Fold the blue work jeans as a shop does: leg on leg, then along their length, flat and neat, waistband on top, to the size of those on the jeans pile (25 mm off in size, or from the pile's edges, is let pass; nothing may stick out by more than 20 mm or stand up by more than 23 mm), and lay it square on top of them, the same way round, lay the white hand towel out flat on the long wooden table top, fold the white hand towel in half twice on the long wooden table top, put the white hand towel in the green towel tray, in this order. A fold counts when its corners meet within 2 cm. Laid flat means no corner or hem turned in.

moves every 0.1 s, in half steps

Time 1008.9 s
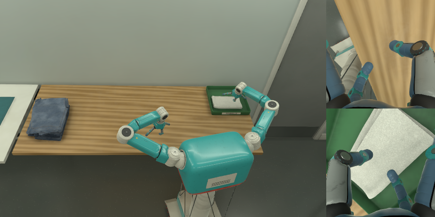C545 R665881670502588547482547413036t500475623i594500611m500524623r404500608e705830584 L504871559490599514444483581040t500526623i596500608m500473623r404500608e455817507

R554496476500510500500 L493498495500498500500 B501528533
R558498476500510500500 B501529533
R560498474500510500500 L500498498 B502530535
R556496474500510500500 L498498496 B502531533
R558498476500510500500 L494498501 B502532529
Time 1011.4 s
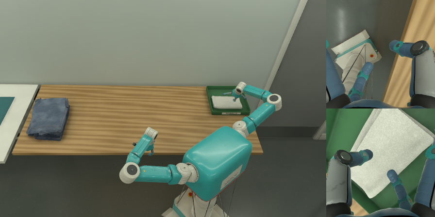C545 R665881670503588547482546413036t500475623i594500611m500524623r404500608e707818588 L485871514485599509416483551040t500526623i596500608m500473623r404500608e467818442

R546498481500508500500 L500496500 B500548519
R546496477500508500500 B500548519
R538496482500506500500 L500498500 B500549518
R537498484500506500500 B500550517
R536498482500506500500 L500498502 B501550515
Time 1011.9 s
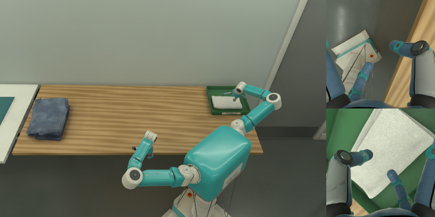C545 R665881670503588547482547413036t500475623i594500611m500524623r404500608e705815588 L485871507484598508413483546040t500526623i596500608m500473623r404500608e471818434

R540498482500506500500e515498472 L500496502500502500500 B500551512
R541498484500508500500e517498470 L499498506 B500552505
R548498481500508500500 L503496510500504500500 B500551510
L502496498500500500500 B500551515
R515496492500502500500 B500552510
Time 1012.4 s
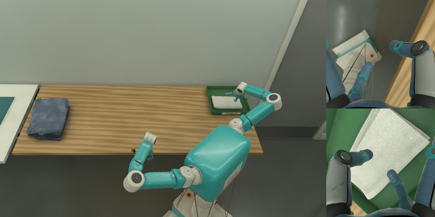C545 R667881670503588547481547414036t500475623i594500611m500524623r404500608e705814586 L484871503485599507412483544040t500526623i596500608m500473623r404500608e474818430

R521498490500504500500 L500498500500500500500 B499552508
R529496487 B499552509
R521496490500504500500 L502496496 B499552512
R508498495 B500553510
R514498495500502500500 L498500502 B500553507
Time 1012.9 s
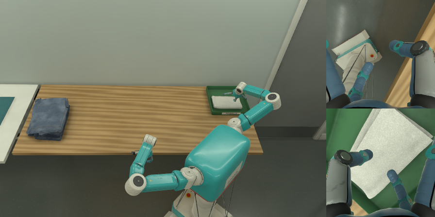C545 R665881670503588547482547413036t500475623i594500611m500524623r404500608e703813586 L484871499484599507410483540040t500526623i596500608m500473623r404500608e476818425

R521498492500504500500 L500498504500502500500e501492506 B500553500
R533498487500506500500 L503496512500504500500 B500553498
R525498487 L503496510
R510498495 B500553500
R502498500
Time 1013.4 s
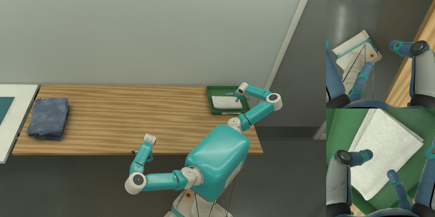C545 R670881668504588547479547414036t500475623i594500611m500524623r404500608e704812583 L483871501484599507411483542040t500526623i596500608m500473623r404500608e476817427

hold
hold
hold
R501498506496502500500 B500500500
R499498514492504501500
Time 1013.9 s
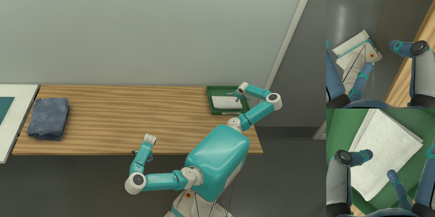C545 R671881669505589545478545413036t500475623i594500611m500524623r404500608e703812584 L484871501484599507411483542040t500526623i596500608m500473623r404500608e476817427

R499500526488508503500
R502500536482510504500
R500504542477512506500
R497508547475516507500
R497512549473516507500
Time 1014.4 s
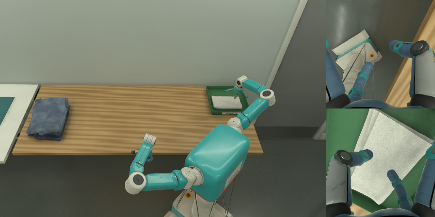C545 R670883679504596526466526409036t500475623i594500611m500524623r404500608e697816597 L484871501484599507411483542040t500526623i596500608m500473623r404500608e476817427

R499516546473516507500
R500522540474516505500
R502528534476514504500
R503538528480510504500
R504544522486506501500
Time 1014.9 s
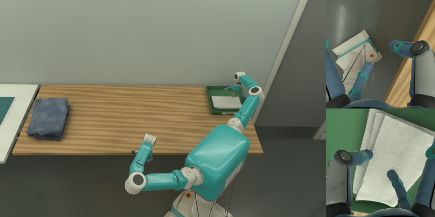C545 R670891688500600504455503411036t500475623i594500611m500524623r404500608e684824615 L484871501484599507411483542040t500526623i596500608m500473623r404500608e476817427

R503538514492504499500
R503526508496502498500
R502512504498502500500
hold
R502498500
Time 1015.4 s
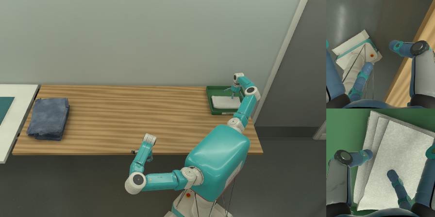C545 R670897690500600500453500412036t500475623i594500611m500524623r404500608e679828619 L484871501484599507411483542040t500526623i596500608m500473623r404500608e476817427

hold
hold
R500502500
R500508500
R500510498
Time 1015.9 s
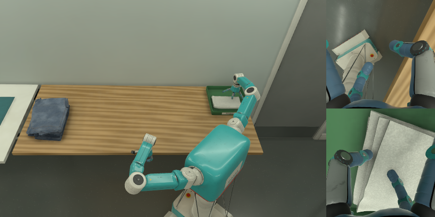C545 R670898690500600500453500412036t500475623i594500611m500524623r404500608e679828619 L484871501484599507411483542040t500526623i596500608m500473623r404500608e476817427

R502508498
R502506498
R502506500
R502504500
R502502500
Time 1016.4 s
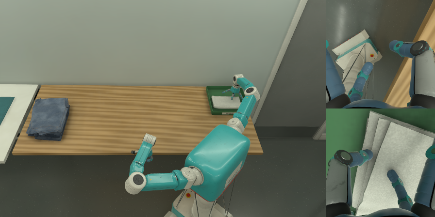C545 R670900690500600500453500412036t500475623i594500611m500524623r404500608e679829620 L484871501484599507411483542040t500526623i596500608m500473623r404500608e476817427

R502500498
R502500498
R502500500
R500502500
R500502500
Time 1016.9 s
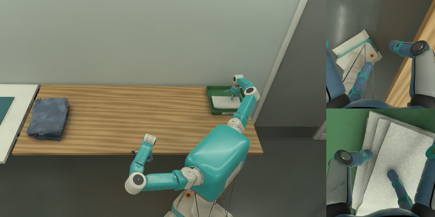C545 R670901690500600500453500412036t500475623i594500611m500524623r404500608e678829620 L484871501484599507411483542040t500526623i596500608m500473623r404500608e476817427

hold
R502500498
R502502498
R502502500
R500502500
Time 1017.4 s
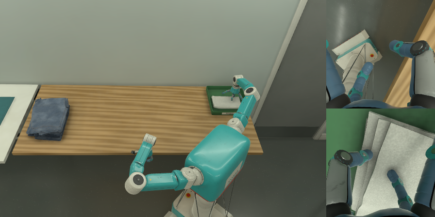C545 R670902690500600500453500412036t500475623i594500611m500524623r404500608e678830620 L484871501484599507411483542040t500526623i596500608m500473623r404500608e476817427

hold
R502502498
R502502500
R500496500
R500496500m500501500
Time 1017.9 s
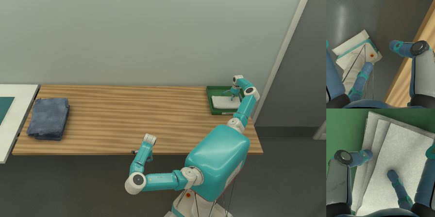C545 R670902690500600500453500412036t500475623i594500611m500524623r404500608e678830620 L484871501484599507411483542040t500526623i596500608m500473623r404500608e476817427

hold
hold
hold
hold
R500498498498500500500t500502500i502500498m500498501
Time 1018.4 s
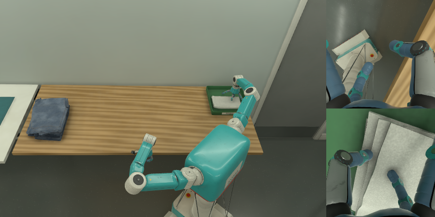C545 R670902690500600500453500412036t500475623i594500611m500525623r404500608e678830620 L484871501484599507411483542040t500526623i596500608m500473623r404500608e476817427

R500498496496500502500t500504499m500496499r501500501
R497498494t500508497i499500500m500491497r503500503
R497500494t500508497i497500503m500490496r505500504
R500498496i495500504r505500504
R500498496i496500503r505500504
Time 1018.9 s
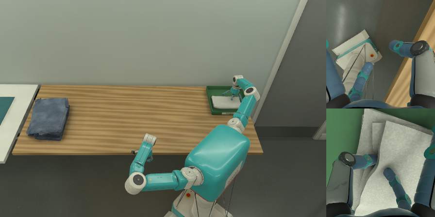C545 R670903688499600498453498412017t500484620i589500614m500515620r409500612e678830620 L484871501484599507411483542040t500526623i596500608m500473623r404500608e476817427

R499498494t500502500i496500503r505500504
R497498494t500502500i497500502m500498500r506500504
R497498494i497500502m500498500r506500504
R497498494t500502500m500498500r506500504
Ri498500501m500498500r506500503
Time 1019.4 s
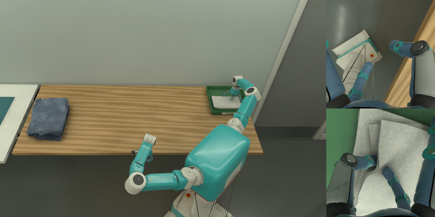C545 R669903687499600498453498412012t500486621i585500617m500512619r417500618e680829619 L484871501484599507411483542040t500526623i596500608m500473623r404500608e476817427

R500498496t500502500m500498500r506500503
R500498496t500502500i498500501m500498500
Ri497500502m500498500r505500502
Rt500503499i497500502m500498499
Rm500497499
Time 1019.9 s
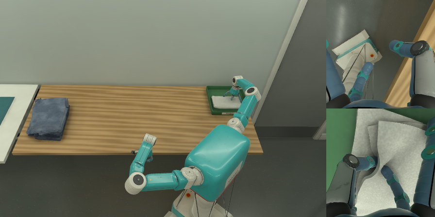C545 R669903687499600498453498412008t500489621i581500620m500510619r424500621e680829619 L484871501484599507411483542040t500526623i596500608m500473623r404500608e476817427

Ri499500500
hold
hold
Rt500502500i498500501
R500494500i496500502
